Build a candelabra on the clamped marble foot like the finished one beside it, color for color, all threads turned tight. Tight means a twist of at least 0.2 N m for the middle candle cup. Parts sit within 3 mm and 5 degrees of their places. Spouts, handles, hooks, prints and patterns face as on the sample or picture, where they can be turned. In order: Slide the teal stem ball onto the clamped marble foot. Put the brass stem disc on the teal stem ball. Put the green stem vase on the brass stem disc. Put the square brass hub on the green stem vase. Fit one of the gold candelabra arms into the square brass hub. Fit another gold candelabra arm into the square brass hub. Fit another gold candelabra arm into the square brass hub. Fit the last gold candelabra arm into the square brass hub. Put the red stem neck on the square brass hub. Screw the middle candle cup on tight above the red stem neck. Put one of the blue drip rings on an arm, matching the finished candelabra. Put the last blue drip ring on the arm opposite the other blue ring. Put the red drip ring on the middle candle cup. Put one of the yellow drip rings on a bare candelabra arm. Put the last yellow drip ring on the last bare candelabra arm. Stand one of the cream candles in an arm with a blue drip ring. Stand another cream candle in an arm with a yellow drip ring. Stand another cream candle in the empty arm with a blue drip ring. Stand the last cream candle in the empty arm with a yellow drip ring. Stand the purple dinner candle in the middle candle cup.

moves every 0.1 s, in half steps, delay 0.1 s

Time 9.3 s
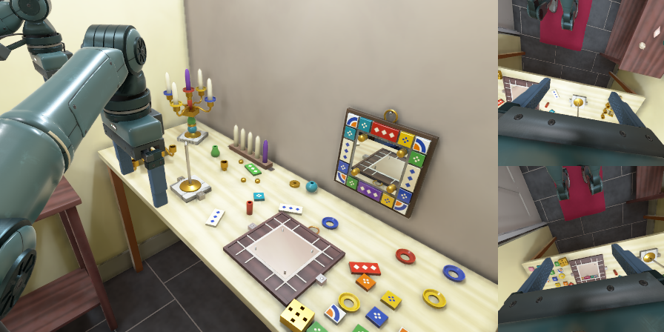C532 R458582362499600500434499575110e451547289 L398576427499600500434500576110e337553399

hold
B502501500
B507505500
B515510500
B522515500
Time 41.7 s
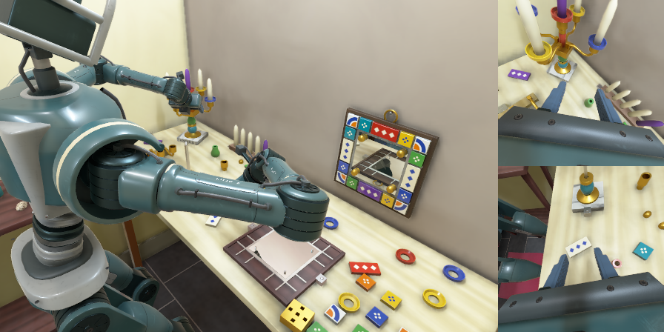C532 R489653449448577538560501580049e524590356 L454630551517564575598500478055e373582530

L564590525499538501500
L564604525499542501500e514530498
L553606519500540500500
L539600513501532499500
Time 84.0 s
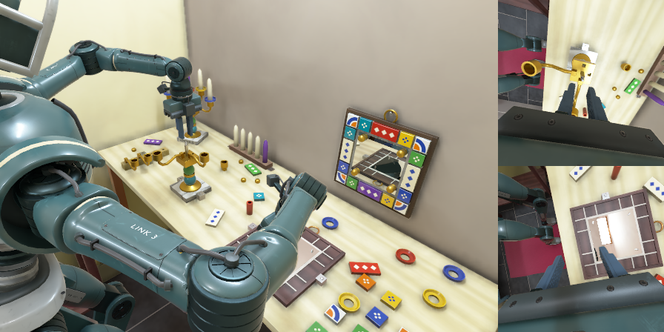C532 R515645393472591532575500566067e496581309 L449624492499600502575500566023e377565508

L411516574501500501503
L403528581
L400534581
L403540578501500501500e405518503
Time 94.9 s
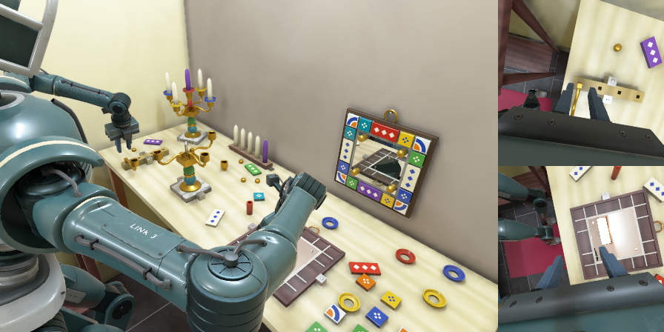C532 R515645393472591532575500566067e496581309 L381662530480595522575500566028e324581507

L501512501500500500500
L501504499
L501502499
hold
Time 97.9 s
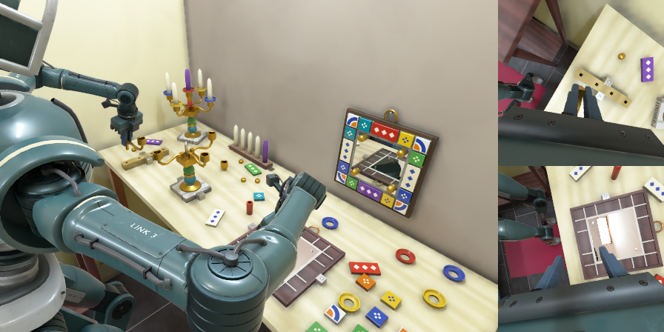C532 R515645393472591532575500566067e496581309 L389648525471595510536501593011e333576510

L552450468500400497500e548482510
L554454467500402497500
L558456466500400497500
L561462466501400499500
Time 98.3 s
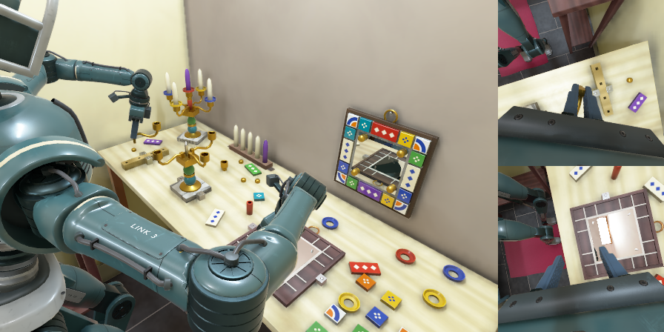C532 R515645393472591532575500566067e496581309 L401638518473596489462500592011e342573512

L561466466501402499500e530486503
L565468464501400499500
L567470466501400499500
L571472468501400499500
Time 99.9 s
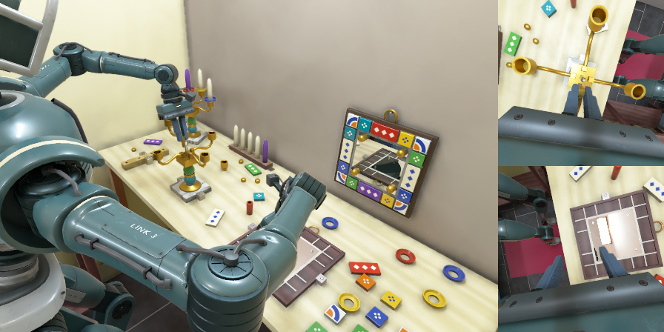C532 R515645393472591532575500566067e496581309 L448632496517596480425499434011e365567511

hold
L500498500
hold
L500500500
L500510500501500501500
L499522499
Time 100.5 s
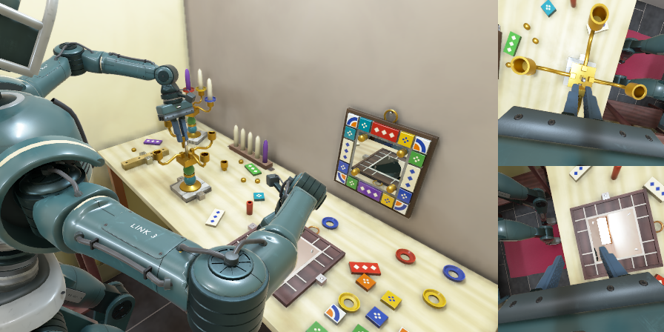C532 R515645393472591532575500566067e496581309 L448633496517597480425499434011e365568511

L499528499503502500500
L499526501
L499522501
L500522500
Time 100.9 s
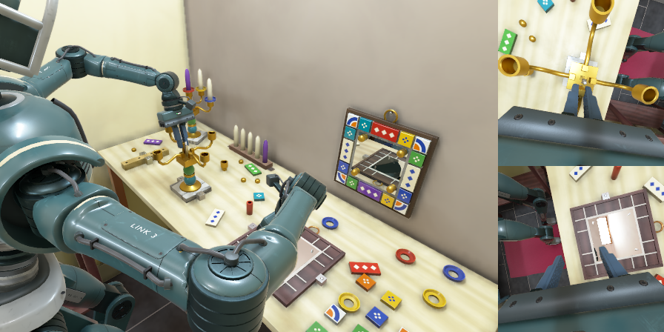C532 R515645393472591532575500566067e496581309 L448638495517597481424500435011e366570512

L500524500
L500528500
L500532500
L500534500
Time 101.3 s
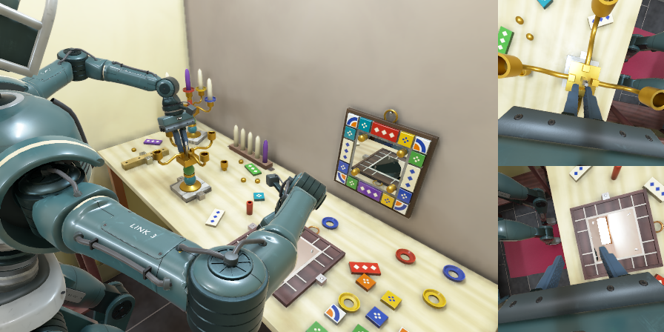C532 R515645393472591532575500566067e496581309 L448643495517597481424500435011e366572512

L500532500
L500540500
L500542500
hold
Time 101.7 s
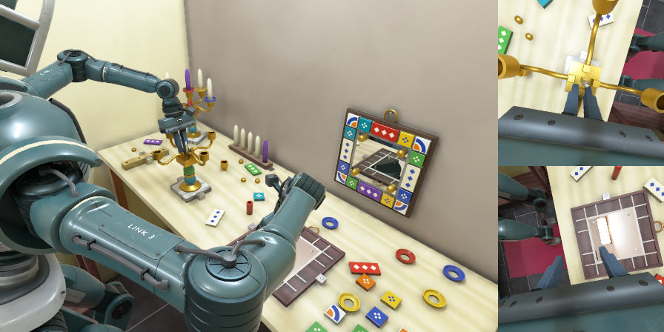C532 R515644392472591532575500566067e496581310 L448643495517597481424500435011e366573512

hold
L500530500
L501520499
L501510499
L501500499
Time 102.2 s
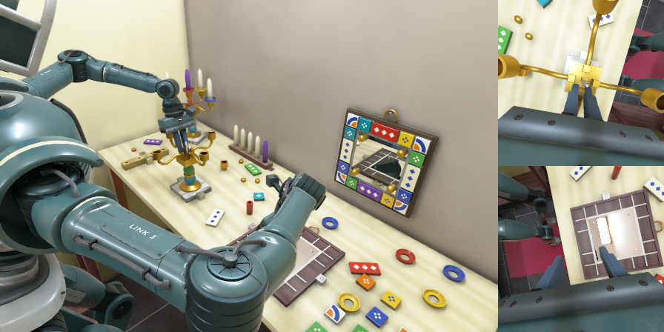C532 R515645393472591532575500566067e496581309 L448643495517597481424500435011e366573512

L501498499
L500498500500500500511
hold
hold
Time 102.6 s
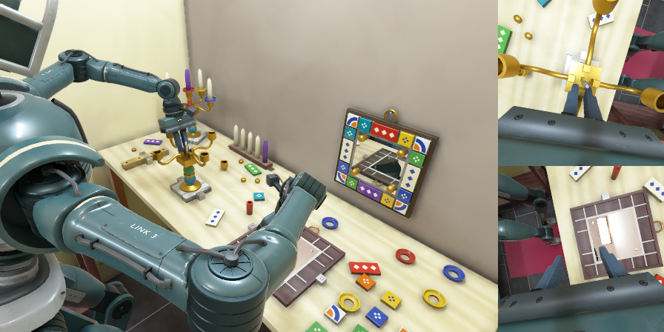C532 R515644393472591532575500566067e496581309 L448643495516597481424500435021e366573512

L500500500
L500498500
L500488500e499486499
L500472500
L501448499
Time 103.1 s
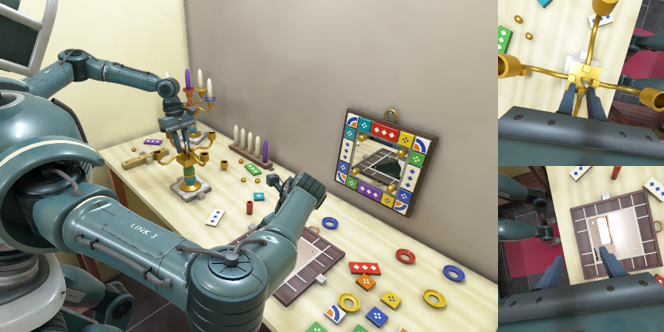C532 R515645393472591532575500566067e496581309 L448641495516597481424500435022e366570512

L500428500
L500416500500502500500
L500418500
L500438500
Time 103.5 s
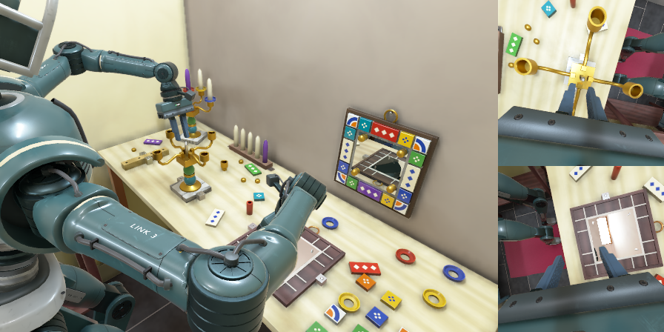C532 R515645393472591532575500566067e496581309 L448625495516597481424500435022e364564511

L501462499
L500484500e500488497
L500496500e501494499
Le500500500
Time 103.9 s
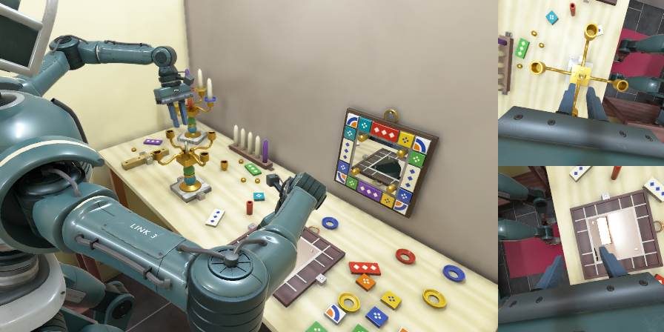C532 R515645393472591532575500566067e496581309 L448618495516597481424500435022e364562510

hold
hold
hold
B504500500
B514500500
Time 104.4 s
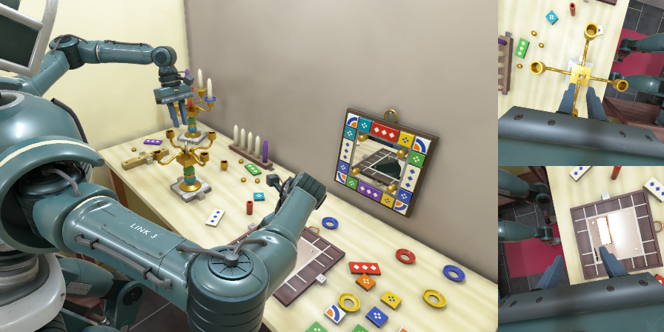C532 R515645393472591532575500566067e497581310 L448618495516597481424500435022e365562511

B529500499
B543500499
B552500499
B558500498
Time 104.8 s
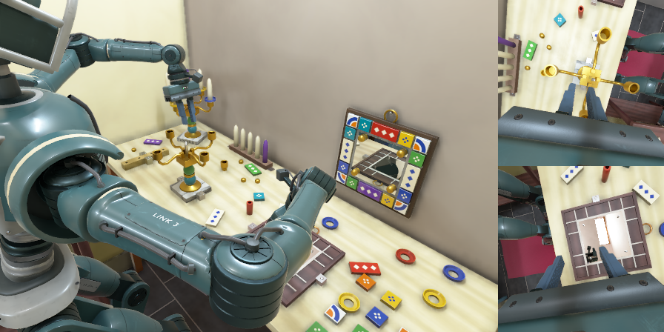C532 R526645402472591532575500566067e509581320 L459618504516597481424500435022e378562522

B559500498
B555500499
B549499499
B537499499
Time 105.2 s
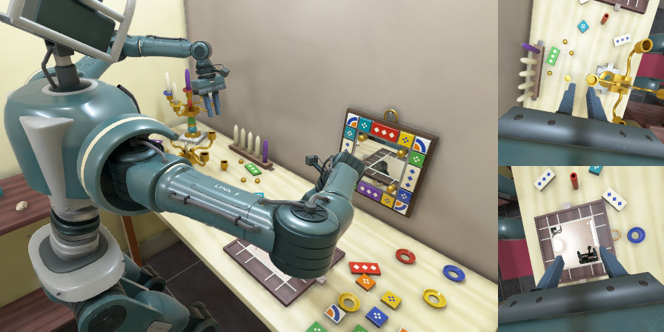C532 R545645418472591532576501565067e527581336 L479618521516597481423500436022e397562538

B523500499
hold
hold
hold
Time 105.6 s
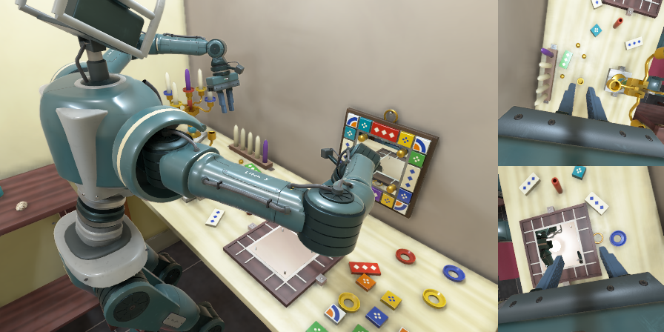C532 R551645423472591532576501565067e531581340 L485618526516597481423500436022e401562542

hold
hold
hold
hold
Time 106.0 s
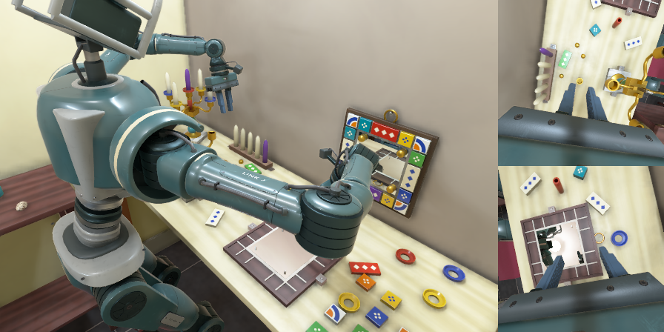C532 R551645423472591532576500565067e531581339 L485618526516597481423500436022e401562541

L505506487
L512514469500502500500
L526524443499510499500
L539534422496518498503
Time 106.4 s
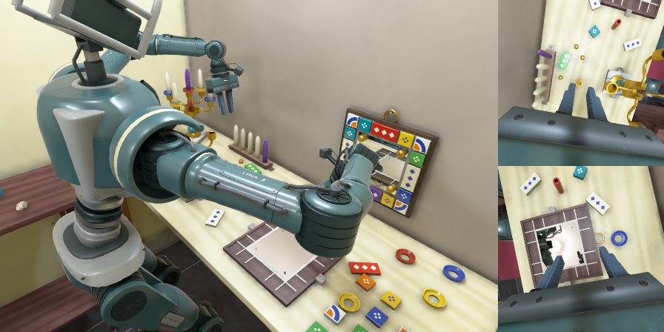C532 R551645423472591532576500565067e531581340 L487620521516597480422500437022e405563541

L545542405494524497500
L546546394494526497504e570514481
L542548387492526497500
L538550385492526497505
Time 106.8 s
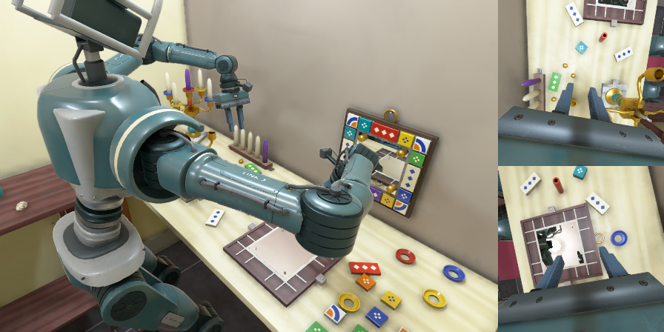C532 R551645423472591532576500565067e531581340 L496629500513596474412499452029e420567537

L533554386490526495500
L528558386490524495503
L520566393489524494500e561544465
L515576399489524494500
